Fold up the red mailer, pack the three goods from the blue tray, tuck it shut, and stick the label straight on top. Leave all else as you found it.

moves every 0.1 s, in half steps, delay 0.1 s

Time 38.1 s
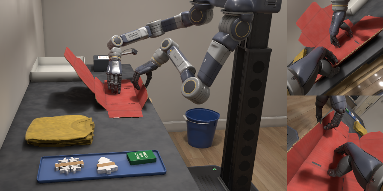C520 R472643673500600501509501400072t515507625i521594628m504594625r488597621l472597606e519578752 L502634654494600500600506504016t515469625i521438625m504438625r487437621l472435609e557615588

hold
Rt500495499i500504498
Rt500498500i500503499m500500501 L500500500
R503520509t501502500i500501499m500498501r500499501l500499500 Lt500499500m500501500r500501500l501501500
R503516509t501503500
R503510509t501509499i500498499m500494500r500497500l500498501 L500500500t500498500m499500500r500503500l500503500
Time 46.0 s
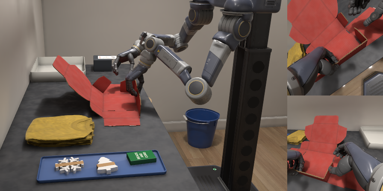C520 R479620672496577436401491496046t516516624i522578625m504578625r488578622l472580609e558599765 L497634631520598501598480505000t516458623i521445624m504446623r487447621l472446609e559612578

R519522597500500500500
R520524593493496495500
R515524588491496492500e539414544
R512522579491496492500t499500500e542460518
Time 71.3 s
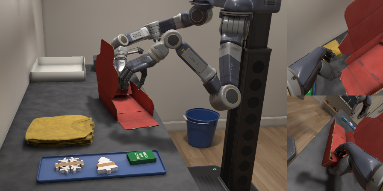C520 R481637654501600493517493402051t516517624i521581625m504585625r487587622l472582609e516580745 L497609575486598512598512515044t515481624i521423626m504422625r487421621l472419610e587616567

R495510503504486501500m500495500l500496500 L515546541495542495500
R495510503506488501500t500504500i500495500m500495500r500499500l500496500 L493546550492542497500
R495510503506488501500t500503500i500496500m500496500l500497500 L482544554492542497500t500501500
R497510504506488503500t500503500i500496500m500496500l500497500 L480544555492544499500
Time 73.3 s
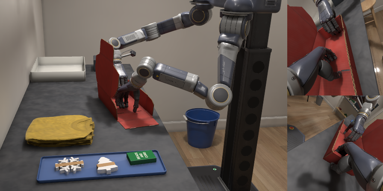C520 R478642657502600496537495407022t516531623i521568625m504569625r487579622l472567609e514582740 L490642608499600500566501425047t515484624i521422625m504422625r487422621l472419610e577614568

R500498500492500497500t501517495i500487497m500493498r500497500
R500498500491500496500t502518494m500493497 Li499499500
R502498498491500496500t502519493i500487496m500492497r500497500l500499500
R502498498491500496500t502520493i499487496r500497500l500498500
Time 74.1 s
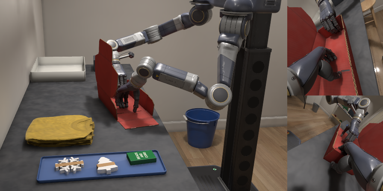C520 R478642658507598483536482408012t516535622i521562624m504563624r488571621l472564609e516586741 L490642608499600500566500425047t514485624i521423625m504422625r487422621l472419610e576614568

R503496494491500496500t503523491i499487496m501494499l500497499
R503498494491500496500t502524490i499487496r500498500l500497499 Lt502499500i500497500
R503498494489500496500t503525489i499487495m500494498r500498500l500497499 Li500496500
R503496494489500496500t503526488i500487495m500494498r500498500
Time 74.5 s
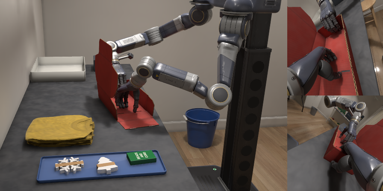C520 R478641658509597478535476410007t516538622i521559624m505560624r488568620l472563609e517587741 L490642608500600500566500425048t514486625i521423625m504423625r487422621l472419610e576614568

R503496494491500496500t503528487r500498500 Lt502498500i500497501m500499501
R503496494491502496500r500498500
R503496494491502496500t503528486m500498499r500498500 Lt503497500
Ri499490496r500498500
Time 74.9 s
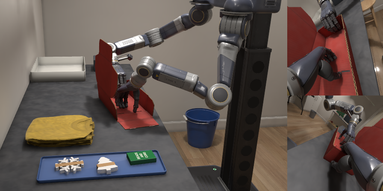C520 R478642658511595472536470412005t516537623i521557624m505558623r488565620l472563609e518589741 L490642608499600500566500425049t514486625i521421625m504423625r487422621l472419610e576614568

Rt503529486r500498500 Lt503496500i501499500m500498500
Rr500498500
Rr500498500
Rr500498500
Rr500498500 Lt503495500
R503496494498504498500r500498500
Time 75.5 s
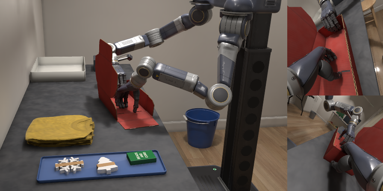C520 R478642658511595472536470412005t516538623i521557624m505558623r488562620l472563609e518589741 L490642608499600500566500425049t515486625i521421625m504422625r487422621l472419610e576614568

R503496494500504500500r500498500
R503496494502502500500t503528486r500498500 Li500500501
R503496492504502501500m500497499r500498500 Lt503494499
R503496492508502503500
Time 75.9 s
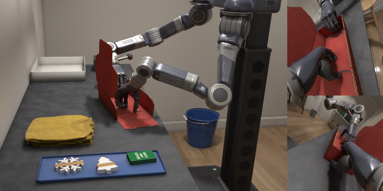C520 R478642658510597476536474410004t516539622i521557624m505558623r488559621l473562609e517588741 L490642608499600500566501425047t516484624i521422626m504421625r487422621l472419610e576614568

R503496494508502503500r500497499l500498500e491484503 Lt501497500i500499500m500501500
R503498494509502504500t503528486i499486494m500494498
R503498494509502504500l500498500 Lt499503501
R501498494509500504500 Lt498504501
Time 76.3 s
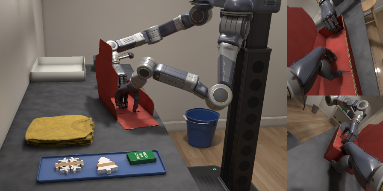C520 R478642658506598483536482409004t516539622i521558624m504558624r487559621l472561609e516585742 L490642608499600500566501425043t517480624i521423626m504422625r487422621l472419610e577614568

R501498494511500504500l500498500 Lt498505500
R503498494511502504500l500498500 Lt498505500i501498500
R503500496511502504500i500486495 Lt498506500
R503500496511500504500
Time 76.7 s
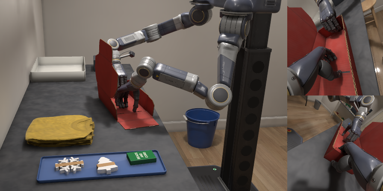C520 R478642658503599491537490408004t516539622i521557624m504558624r487559620l472560609e515583741 L490642608499600500566501425044t516482624i521423625m504422625r487422621l472419610e577614568

R503500496511500504500 Lt498506501
R502502498511500504500t502528486r501497499l500498500 Li501497500
R500500498509500504500 Lt497507501
Rt502525489i498488496m500496499 Li500498500
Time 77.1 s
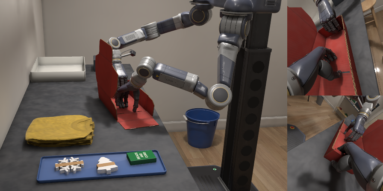C520 R478642658500600499537499407004t516539622i522557624m504558624r488558620l472558609e513580740 L490642608499600500566501425045t515482624i522421625m504422625r487422621l472419610e576614568

Rt501513495i499494498m500498499r500499500 Lt498508500
R502498500t500501500i501500500m500499500r499500500l500501500
Rt500499500i501501500m500501500r500502500l500502500 Lt498508500i499500500
Ri500501500m500502500r500502500l500502500 Li499501500
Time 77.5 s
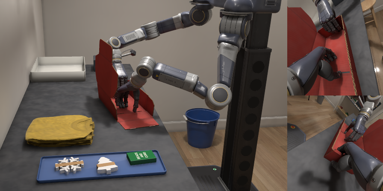C520 R478641657500600500537500407006t516537623i522558625m504558624r487559620l472559609e512579740 L490642608500600500566500425048t515484624i522421625m504422625r487422621l472419610e576614568

Rt500500499m500501500
R500498500r500499500l500501500
Rt500498499i500502499m500503500r500501500l500503500 Lt501497500i500502500m500501500
R500498500t500499499m500502499l500502500 Lt501489499i500505500m500502500
Rt500494501i500506500m500505500r500505500l500507500 Lt502483498i500508499m500504499
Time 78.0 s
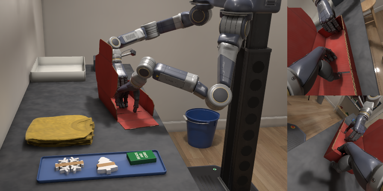C520 R478641657500600500537500407011t516536622i522561624m504562624r488561621l472562609e512579740 L490643608499600500566501425050t514486624i521421625m504422625r487422621l472419610e577614568

R502496500t499494502m500503501r500504501 Lt502483498r500505500l500505500
R498468498t499492502i499505501m500505502r500506501l500507500 Lt501486498
R491424496t499496501i499502501m500502501r500503501l500503500e486460501 Lt501493499i500501500m500499500
R482410501t500496500i500502500m500503500r500504500l500503500e484450501 Lt501498500i500498501m500498501
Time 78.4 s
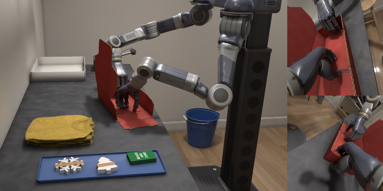C520 R477636657500600500537500407023t515528624i521567625m504566625r488566621l473569609e511575740 L491643607500600500566500425038t515479624i521427624m504426624r487426621l472424610e577614568

R474424510t500497500i500502500m500502500e486458498 Lt501500500i500497501
R475458514 Lt500501501i500496501m500498501
R483494513 Lt500502501i500495501
R492512509 Lt500503501
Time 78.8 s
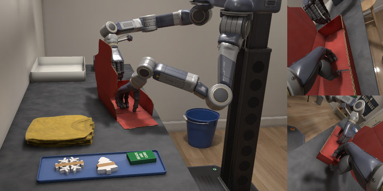C520 R472623659500600500537500407028t515525624i521569625m504569625r488569621l473571609e509569740 L490643608499600500566501425039t515480624i521427625m504425625r487426621l472424610e577614568

R499514504 Lt500503500i500495500
Lm500498500
R502504500 Lt500503500
hold
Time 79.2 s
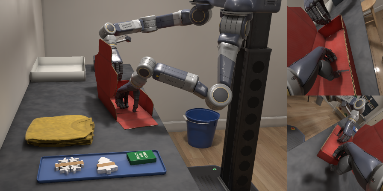C520 R472625660500600500537500407029t515525624i521569625m504568625r488569621l473571609e509570740 L490643608499600500566500425042t515481624i521424625m504424625r487426621l472424610e577614568

Rm500501501 Li500497501
Lt500504501
R502506502
R500510502
R499516504
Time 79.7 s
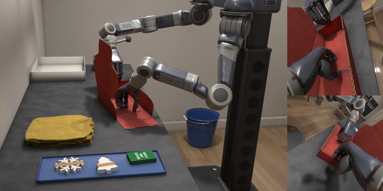C520 R472625660500600499537499407029t515525624i521569625m504568625r488569621l473571609e509571740 L490642608499600500566501425042t515481624i521425625m504423625r487426621l472424610e577614568

R499524504
R499528506m500502502
R499530508
R498528510m499504504
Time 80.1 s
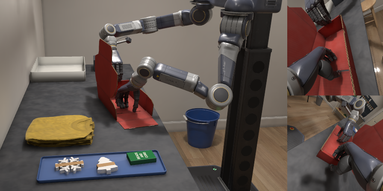C520 R472626659500600498537498407028t515525624i521569625m504567622r488569621l473571609e510572740 L490642608499600500566501425042t514480624i521424625m504423625r487426621l472424610e577614568

Rm499504505
hold
Rm500504506
Ri500499500m500505506
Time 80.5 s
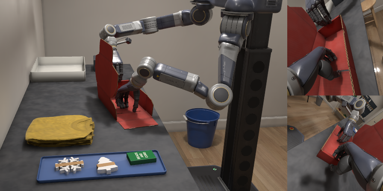C520 R472626659500600497537498407028t515525624i521569625m504567622r488569621l473571609e510572740 L490642608499600500566501425042t514480624i521424625m504423625r487426621l472424610e576614568

R496520509m500506507 L502504500
R498512510m499507507 L502494500
R501498508506504499500m499508507e497486504 L500474500500498498500t501503500i500499500r500495500l501495500
R503480505506506499500m499506505e497474508 L500450498502496498500t501502500
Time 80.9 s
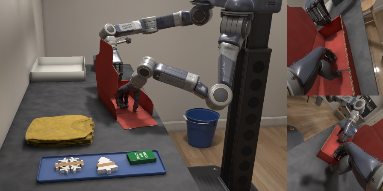C520 R472625660500600498537498407028t515525624i521569625m504567625r488569621l473571609e510572740 L491642608500600500566500425045t515482625i521422625m504423625r487426621l472424610e576614568

R518472493506522499500m500502501 L503440492506486499500
R536474480506544501500t500501500i500499500m500496497r500499500l500499500 L507440485511470498500t500501500
R549484474506556501500m501496496 L510442479513462494500
R550488472506560501500m500497498 L510444479516460493500
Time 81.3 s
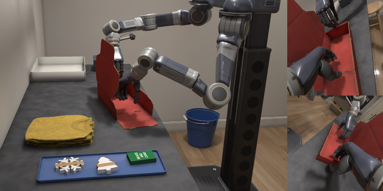C520 R475621658500600502520502402030t515525624i521568625m504571628r488569621l473571609e511567745 L490631606501600505575502434047t515484625i521423625m504423625r487422621l473420610e575613566

R548490470504562499500e500452512 L506448479517458495500
R546492470504560499500e492444499 L504452478517460495500
R542496469507560497500t500502500i500499500m500499500r500499500l500499500e483444481 L508460479517462497500
R534502468507562495500t500507499i500496499m500498499 L512472480516462501500
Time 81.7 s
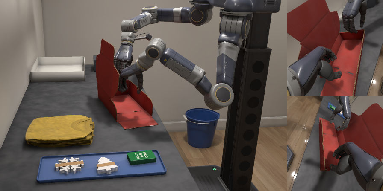C520 R487619651502600506469507405027t515526624i521568625m504568626r488568621l473570609e510554747 L492617601502598520593506464047t515484625i521423625m504423625r487422621l473419610e577613566

R528506466507562493500t500502500i500499500 L512484480518464503500
R524508468510562492500t500499501m501500500 L512490480519466505500e536520527
R520512467510562490500t500498501m500500501r500499500l500499500 L514496480519466505500e538524535
R518514469510560492500t500499500 L514498480517466505500e536526547
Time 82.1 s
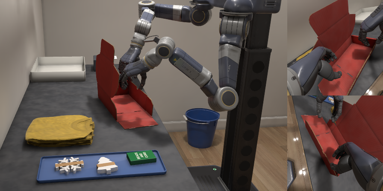C520 R493620644511599510431515430023t515528625i521566625m504567625r488567621l473570609e504551733 L494614597492594533599511492047t515484625i521423625m504423625r487422621l473419610e585619573

R516522477507546493500t500504499i500499500m500499500r500497500l500496500 L514498480519462505500e535526557
R510534490505522495500t501512497i500494499m500497499 L518496479523458506500e537528568
R504546499503506494500t500504500i500496500m500494499r500496500l500495500 L518496477525456509500
R500548502i500496501m500495500r500496500 L518496477525454509500
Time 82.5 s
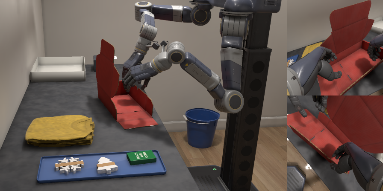C520 R495626640519597512415523452014t516535623i521563625m504565625r488565621l473566609e502554724 L497613592475587543596515525047t515484625i521423625m504423625r487422621l473419610e593625588

R502538502500500498500t499499501i500497500m500495500r500496500l500495500 L515498482519464505500
R502518500t500502500i500495500m500496500r500496500
Rt500505499i500497499m500499499r500497500
Rt502515495i500492497m500497498 L500500500500500500500
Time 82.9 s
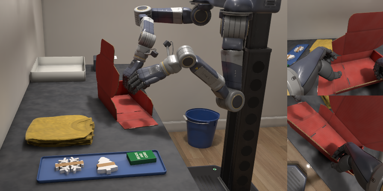C520 R495633640521597512416524452010t515534624i521559625m504559625r488560621l473561609e502557723 L498612589463581546588514546047t515484625i521423625m504423625r487422621l473419610e596627597

Rt500502500i500498500m500499500
Rt501509497i499494498m500497499r500495500l500495500
Rt502518492i499488495m500495498
Rt502519491r500496500
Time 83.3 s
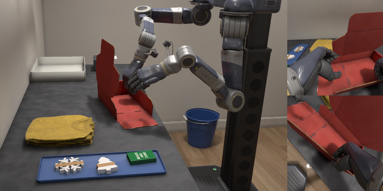C520 R495633640521597512416524452001t516540623i521556625m504556624r488556621l473558609e502557723 L498613589463580546588514546047t515484625i521423625m504423625r487422621l473419610e596627597

Rt503523489i499485494m501495498
R502500502t503523488i499484493
R503500496500508500500t503524488i499483493m500494498r500498500l500498500 L489500496500508500500
R506498487500522500500i500482493m500493498 L466500488500524500500
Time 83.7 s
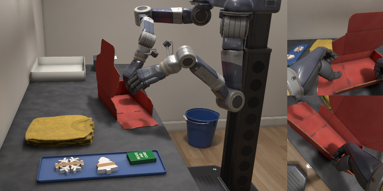C520 R495633640521597512415524453000t516542622i520556624m505555623r488553621l473555609e502558723 L498613589463581547588514545047t515484625i521423625m504423625r487422621l473419610e595626595

R509500481500528498500r501496498e495504469 L458498482500528500500
R506506487500522498500t503526487m501493497r501495498l500498500e497500473 L468498486500520502500
R505506495500512500500e499502486 L485498493500510502500
R504508501i496485493r500497499
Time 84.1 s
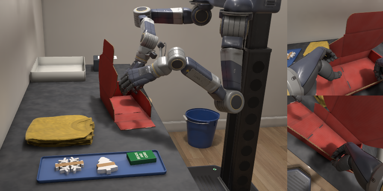C520 R496633636523597508408524468000t517540623i524553625m505553624r488552621l473553609e501558718 L490613586472581552595514529047t515484625i521423625m504423625r487421621l473419610e590622581

L502498502
L500498502500500500500
R504510501 L500500500
hold
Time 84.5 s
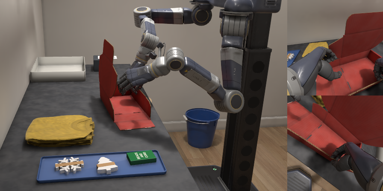C520 R496633636522597507408523469000t517540623i525553624m505553623r488552621l473552609e501558717 L490612586472581552595514529047t515484625i521423625m504423625r487421621l473419610e590622580

hold
L502492502500494500500
L501486504500488500500
L496484501500486500500
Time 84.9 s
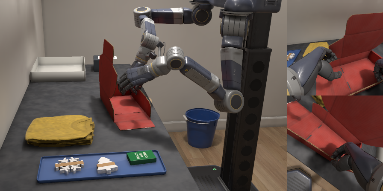C520 R496633636522597507408523469000t517540623i525553624m505553623r488552621l473552609e501558717 L490611587470581551593514533047t515484625i521423625m504423625r487421621l473419610e590623581

L486484500500486500500
L474486495
Rt502528486i495485493m500495498r501496498 L467490492
L465492490e476482463
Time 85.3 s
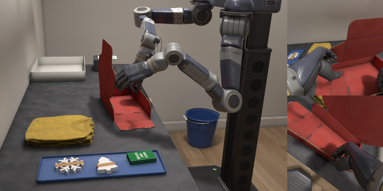C520 R496633636522597507408523469000t517540623i525553624m505553623r488552621l473552609e501558717 L485608585467581549591514539047t515484625i521423625m504423625r487421621l473419610e586621577

L471494491m500499500e481484470
Ri494484492r500497499 L505504493m500498501e506502501
L540516491e533520532
R506508503 L544536469e539522542
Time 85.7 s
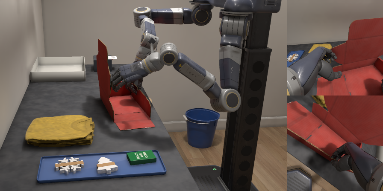C520 R496633636522597507408524469000t516540623i522553624m505553623r488552621l473552609e501558717 L484609584467581549591514539047t515484625i521423625m504422625r487421621l473419610e585619574

Rt504528486i500486494 L528554446e533514532
L504566442
L484574452
Ri497484492m500494497r501496498 L464580471
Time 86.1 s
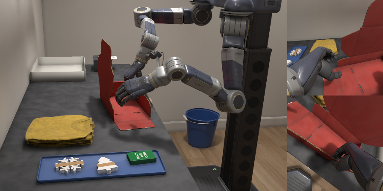C520 R496633636522597507408523469000t516540623i523553625m505553624r488552621l473552609e501558717 L488622573467580549591514539047t515484625i521423625m504422626r487421621l473419610e592623581

L455578492
L467556527498498500500
Ri503487495r500497499 L489530559
L526510568
